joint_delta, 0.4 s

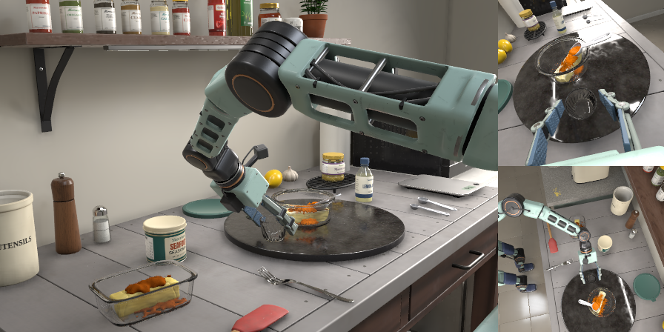R joints -9 73 -41 60 -8 48 91, 666 -308 58, 0 -71 -70, -100 -1 0, 82. Torso joints 428. Camera -41 544 422, 66 -72 -21, -74 -67 -2

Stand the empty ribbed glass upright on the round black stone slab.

R473465493528497511501500
